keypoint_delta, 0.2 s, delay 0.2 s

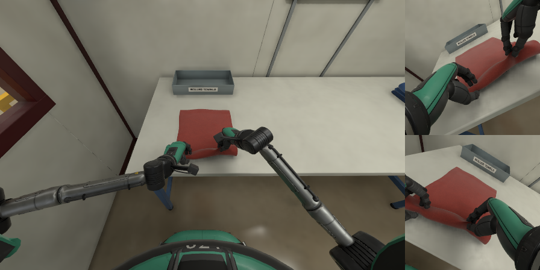R 79 492 343, -25 97 1, -8 -3 100, 1, tips 14 37 125, 23 53 126, 6 55 125, -10 42 56, -22 42 51. L -62 517 313, 25 93 25, -4 27 -96, 18, tips 15 -31 125, 24 -64 125, 6 -63 126, -10 -40 66, -21 -39 60. Base. Head 0 46. Camera 1341, 0 77 64, 100 0 0

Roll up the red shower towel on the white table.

R500500500500500505500500496t503525490i498486495m499490495r500500500l501499501 L500498506500497512499507478t501482494i499509498m500509497r500500497l500500497
